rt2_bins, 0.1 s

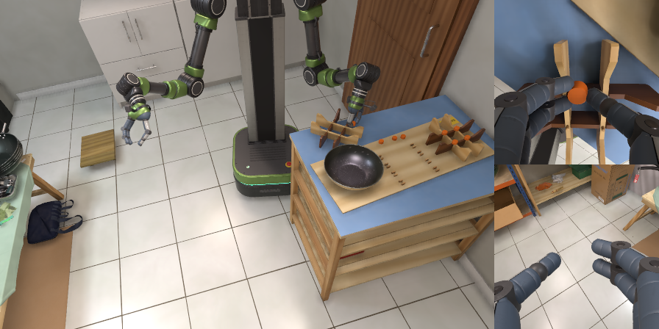R 645 -525 267, 79 -20 -57, -25 -97 0, 32, tips 0 -25 146, 12 24 147, -12 24 147. L 449 392 107, -4 4 -100, 79 -61 -5, 12, tips 0 18 144, 12 -11 146, -12 -11 146. Base. Camera 1598 -10 1206, -65 -6 -76, 1 100 -8

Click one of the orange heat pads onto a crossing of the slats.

0 128 128 128 128 128 128 190 128 128 128 128 128 128 128 128 128 117 116 127 127 128 115 255 128 128 128 128 128 128 128 128 128 128 128 128
